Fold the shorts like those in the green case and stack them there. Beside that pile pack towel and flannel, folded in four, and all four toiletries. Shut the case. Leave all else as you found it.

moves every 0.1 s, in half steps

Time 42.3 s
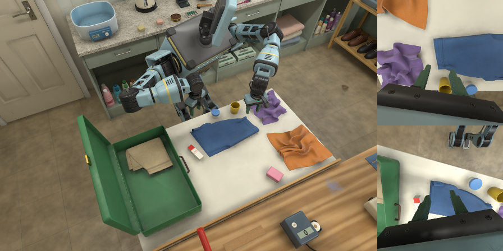C554 R503771468500600500564500577047e428725450 L580780472500600500403500476046e604708544

R498484506500534500500 L508492492500466500500
R498482504500534500503 L506490492500466500500
R496482504500534500500 L506490492500466500500
R498488504500526500500 L506492494500474500500
R500494502500512500500 L502496498500488500500
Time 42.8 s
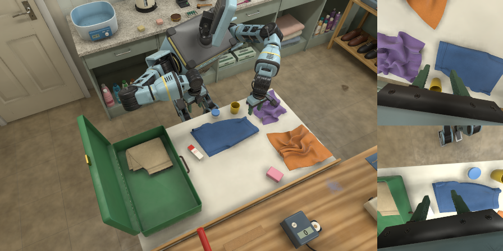C554 R502767469500600499583500556052e428723451 L581777470500600500414500450050e603708543

L500500500500498500503
L500500500500500500500
hold
L500500500
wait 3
R502500500 L502500502 B501500499
R506500502 L504500504 B501500497
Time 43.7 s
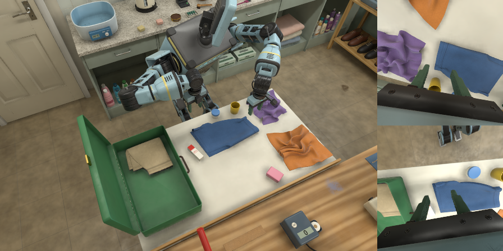C554 R502767469500600500585500553052e428723451 L582777470500600500415500447053e604707543

R508500502 L508500506500498500500 B500499496
R510500502500498500500 L510500510 B500499494
R510500504500496500500 L512500512500496500500 B501499493
R514500504500496500500 L514502512 B501499492
R516500504500496500500 L516502514500496500500 B501499491
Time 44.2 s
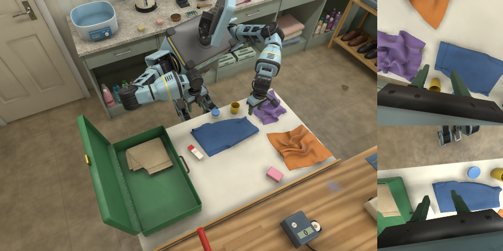C554 R502767469500600500585500553052e428722451 L582777470500600500415500447053e605707543

R516500504500496500500 L516500518500494500500 B501498489
R520500506500496500500 L518498520 B501498488
R522500506500494500500 L520500520500496500500 B501498487
R524500506500494500500 L524500522500494500500 B502498486
R526500506502494500500 L526500524500492500500 B502498484
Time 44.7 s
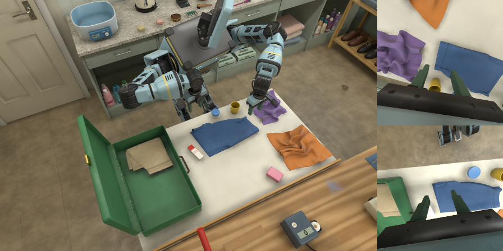C554 R502767469500600500585500553052e428720451 L582777470500600500415500447053e608705542

R528500506502494500500 L526500524502492500500 B502498483
R528500508500492500500 L528500528502494500500e518490526 B502497482
R530500510498492500500 L530500530500494500500e520488530 B502497481
R530500510500492500500 L530500530500492500500 B502497481
R534500510500492500500 L532500532500492500500 B502497480
